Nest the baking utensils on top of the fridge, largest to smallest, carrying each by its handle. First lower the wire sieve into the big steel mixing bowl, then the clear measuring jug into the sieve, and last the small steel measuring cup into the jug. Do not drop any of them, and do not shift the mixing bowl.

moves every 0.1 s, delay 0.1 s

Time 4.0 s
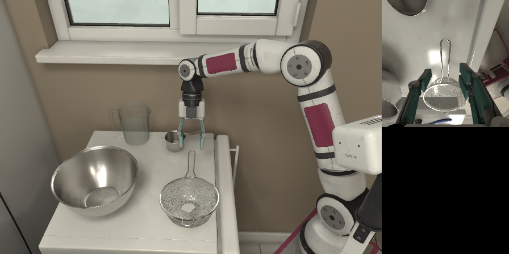C538 R501667444499595469600500496056e571580415

R501519495
R501523494501499500495
R501524494
R501521494500500500497
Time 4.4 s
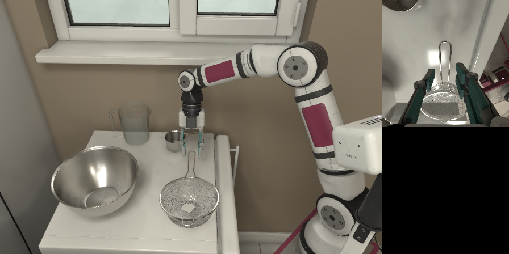C538 R502676442499595469600500497043e570581417

R501517494
R501512495
R501505497
hold
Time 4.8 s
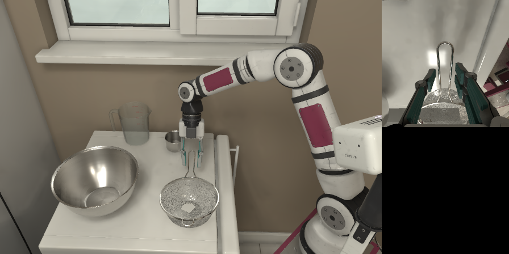C538 R502684440499595469600499496039e568583418

hold
R501498500500500501460
hold
hold
hold
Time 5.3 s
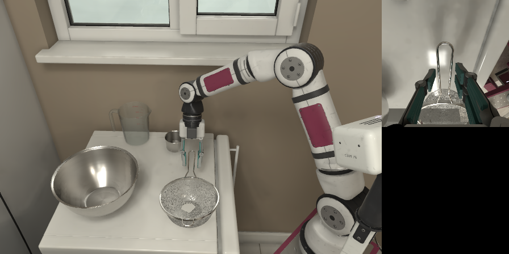C538 R502684440499595469600500496039e569583418

hold
hold
hold
hold
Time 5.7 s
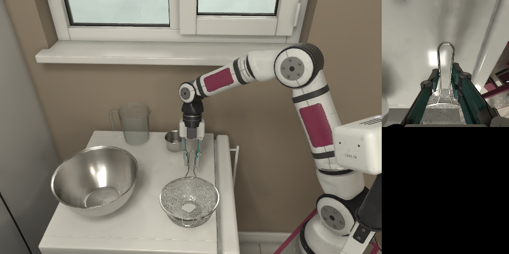C538 R502684440499595469600500496025e569583418

hold
hold
R502490499
R504481499
R505468499501501499500
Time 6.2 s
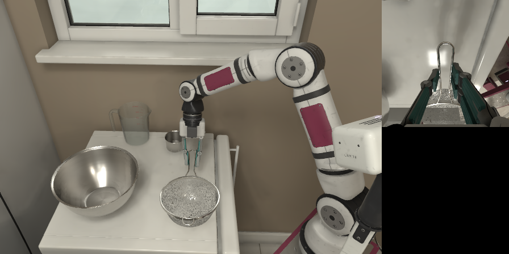C538 R502682440499595469600500496025e569582418

R506459499
R505451498502502498500
R503448498503504497500
R498447495505508496500
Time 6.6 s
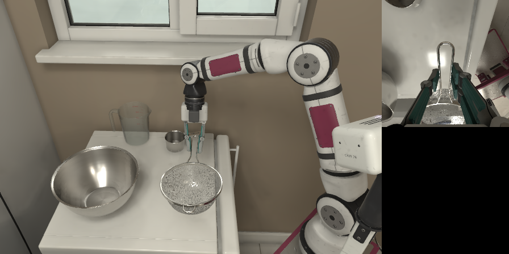C538 R504664440500596473600498493025e574577411

R494451492505512495500
R490460488505516495500
R487469485505519495500
R484477484505521495500
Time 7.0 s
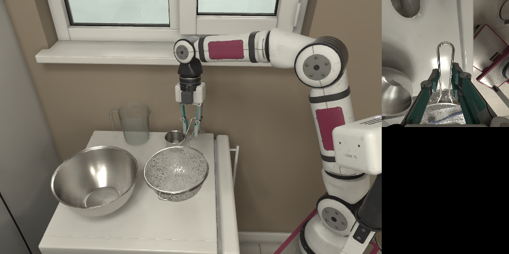C538 R500645436502598481596493472025e575573403

R483482484505521495500
R484486484505521496500
R484487483504521497500
R484486483504521497500
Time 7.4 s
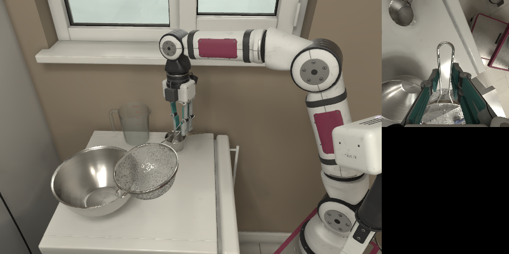C538 R493638429504599488581490442025e571573399

R483487484504521496500
R483487484505521496500
R483487484505521496500
R484486483504521497500
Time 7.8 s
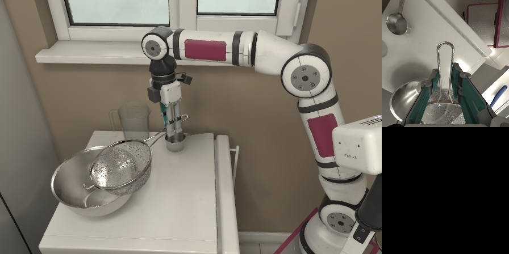C538 R485633422508600495557491418025e565575396

R484488483504521497500
R484490484505521497500
R484494485505521496500
R487504486504519497500
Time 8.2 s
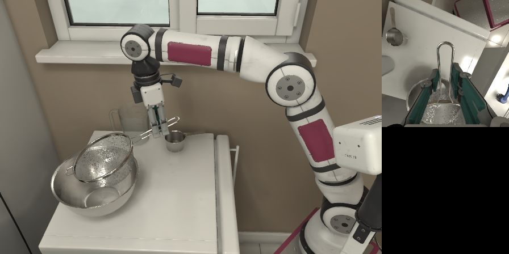C538 R477629415512599499527496404025e556579394

R490513489504516498500
R495516494502510499500
R499514498501505500500
R501507500
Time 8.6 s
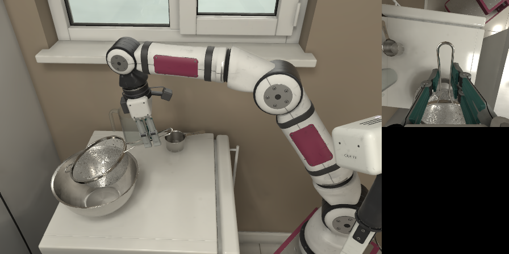C538 R473635411517599501507500400025e549583391

hold
R501498500
hold
R501499499
R501504499
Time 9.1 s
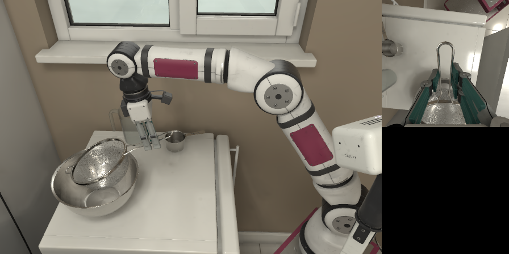C538 R473637411516599501506500400025e549583391

R500511498
R500519499
R500525499
R501526499
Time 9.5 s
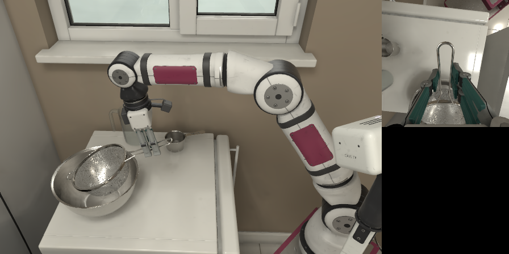C538 R473644411517599501506500400025e549583391

R501523499
R501519500
R501516500
R501513500
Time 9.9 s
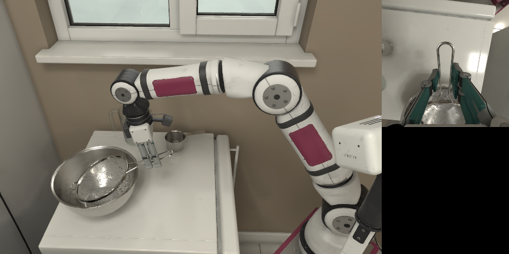C538 R473655410516599501506500400025e549583392

R501510500
R501508500
R501506500
R501502500
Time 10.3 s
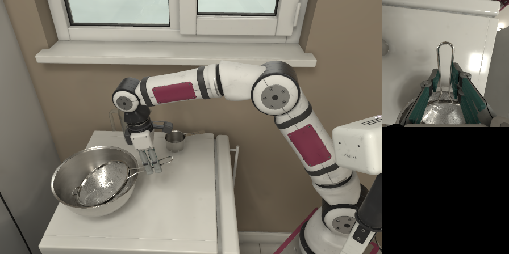C538 R472660410516599501506500400025e548584392

hold
hold
R501499499500499499523
hold
hold
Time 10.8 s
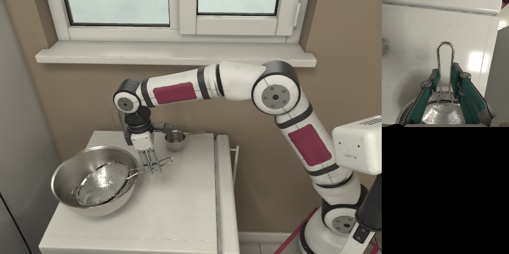C538 R472661410516599501506500400026e548584392

R502498500500500500500
hold
hold
hold
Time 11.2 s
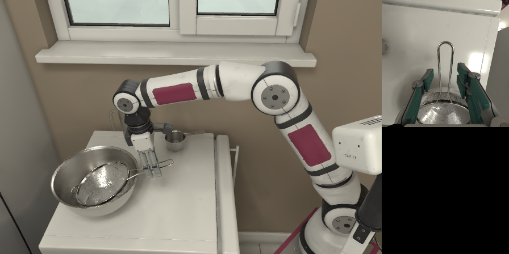C538 R473661410516599501507500400048e548584392

R500490500
R498481499
R496470499501501501500
R494463501503504502500
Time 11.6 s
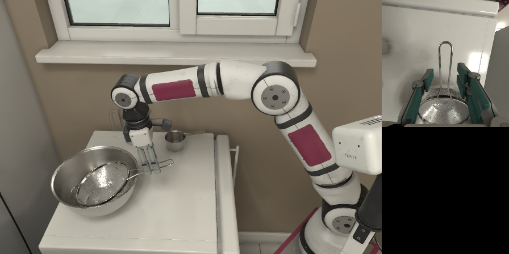C538 R472656410516599502506500400048e548584392

R490464510507509505500
R485472521511515508496
R483484529513518510500
R482494532513519511494
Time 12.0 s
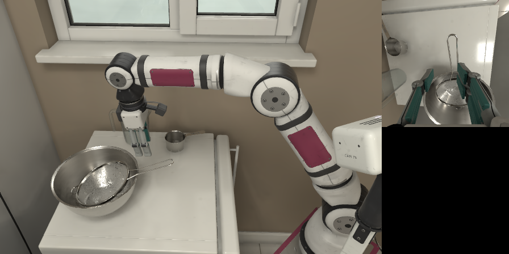C538 R466643417508599512489513401048e547584390

R481498535514520512500
R481499536514520513500
R481499536514520514497
R481500537514519515500
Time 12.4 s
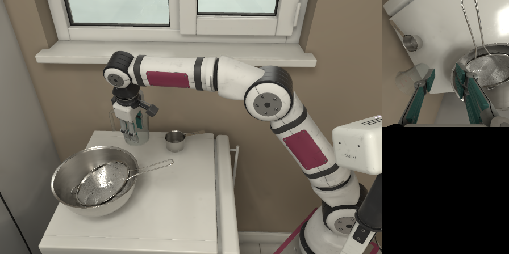C538 R457643432497595530457526413040e544586390

R480500537513518516500
R480500537512518517500
R480502537512518517500
R480503537512517518500
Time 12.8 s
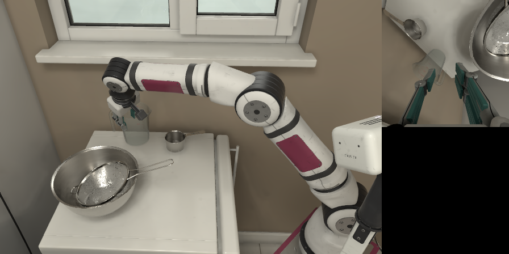C538 R448643448488586549429527435040e540589389

R480504538511516519500
R481505538510516519500
R483510536509514517500
R486513532507510513500
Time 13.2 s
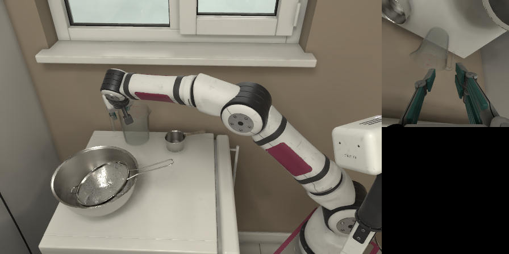C538 R439646464481573565410514458040e533596389

R491511524505505508500
R496509515503502505500
R499504508
hold
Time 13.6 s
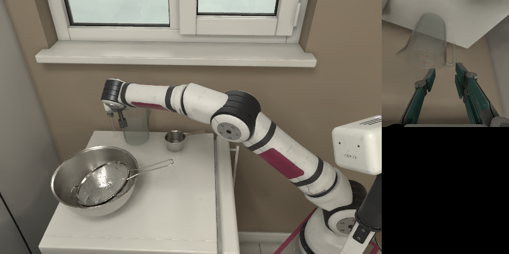C538 R435652473478567571406506466040e528602391

hold
hold
R500503503500500500495
R498508507500500500489
R496514512500499500500
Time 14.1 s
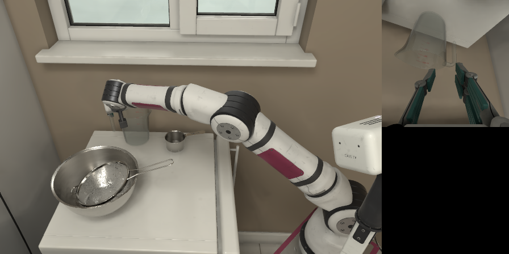C538 R435652474478567571406506466038e528603392

R496516515500498500496
R496517517
R496514515
R497511513
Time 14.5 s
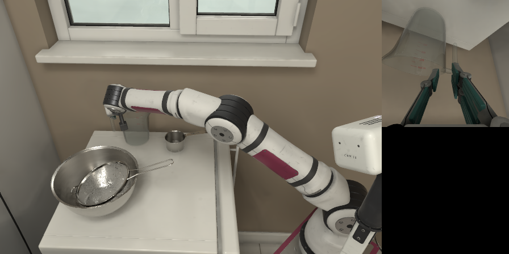C538 R433660480477567571407506464025e525609396

R498506510
R500502505
R501499501500500500497
hold
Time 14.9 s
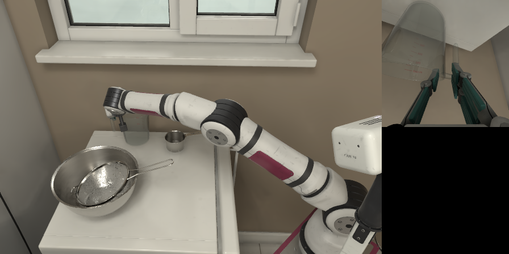C538 R431664484477567571407506464025e523613400

R501498500500500500475
hold
hold
hold
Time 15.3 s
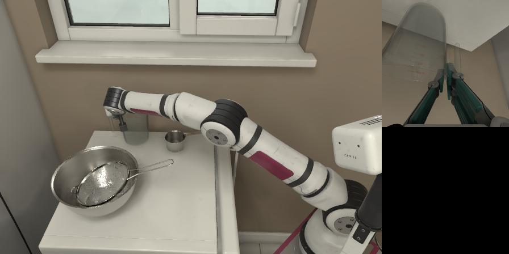C538 R431664485477567571407506464005e523613400

hold
hold
R504498496501496500500
R507498491501492500500
R510498485500487499500
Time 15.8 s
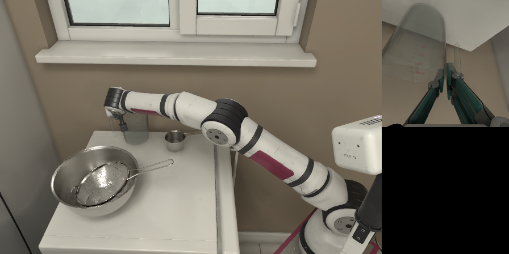C538 R432664484475566571408506462005e524611399

R512499482499483499500
R515499479499480499500
R518499478499479499500
R519499478499478499500
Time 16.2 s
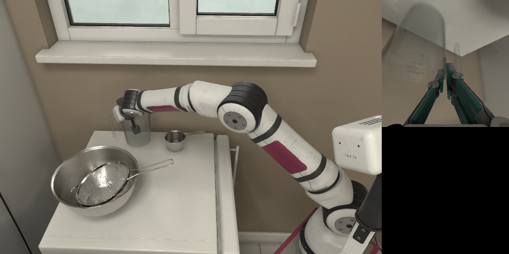C538 R436664477459566563420507441005e534597396

R519500479499478499500
R519500480499478499500
R520500481499477499500
R519500482499478499500
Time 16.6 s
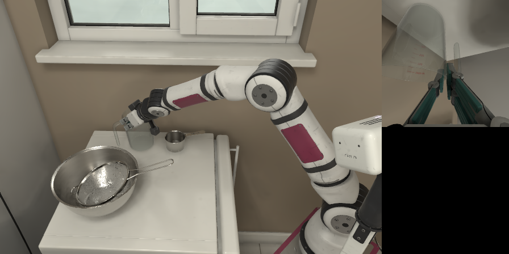C538 R444664468441566546444507418005e550585401

R518501484499480499500
R518501486499481498500e538502542
R518501487498480498500e538507544
R519502487498479499500e540514548
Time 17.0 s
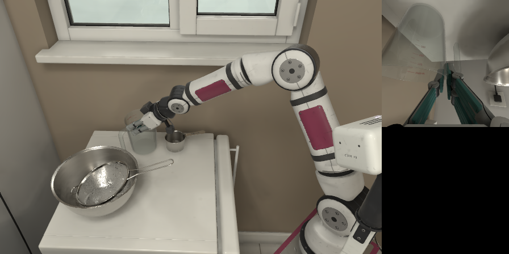C538 R451664461430566527471508405005e567582416

R520502487498478499500e541522551
R520501489498479498500e538527550
R519501491498481498500
R516500493498484498500
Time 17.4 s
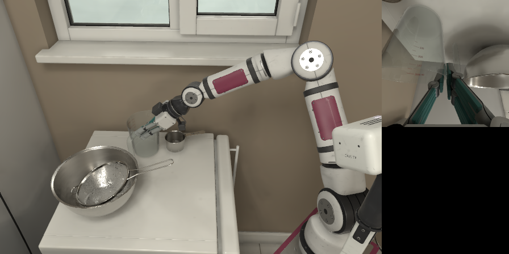C538 R459664455425566504502508400005e584588435

R512500496498488499500
R508500498499492499500
R504500499499496499500
hold
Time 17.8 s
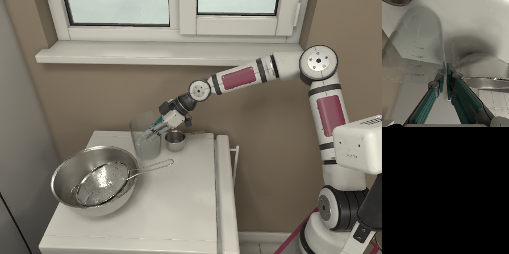C538 R464664452426567490521508402005e593597445

R501500501
hold
R501498499500500500500
hold
hold
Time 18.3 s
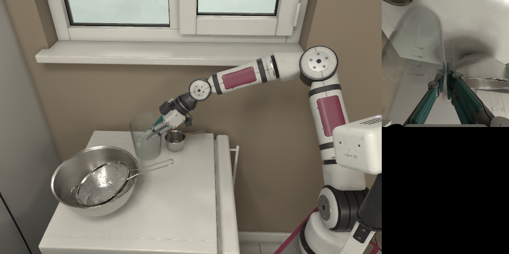C538 R465664452426567489522508403005e593597446

hold
hold
R500499500500500500521
hold
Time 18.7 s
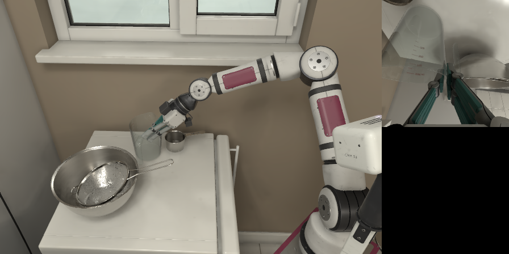C538 R464664452426567489522508403005e593597446

hold
hold
hold
hold
R507493502499501499500
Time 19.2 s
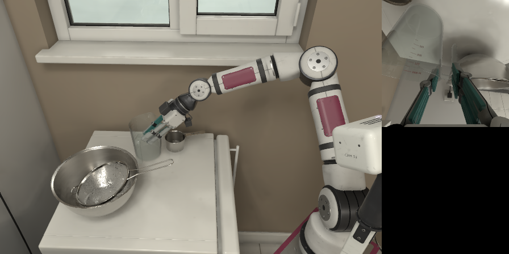C538 R464664452426567489522508403027e593597446

R515487503498502499500
R523479503498505497500
R525476502497509494506
R514480498496516492500
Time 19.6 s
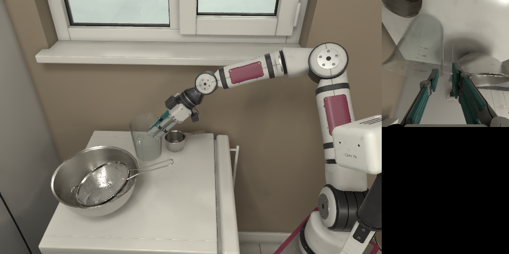C538 R471658454428569491517504401027e598593443

R501490494495523491512
R493495490495526490500
R491496490495526490506
R490495490495527491500
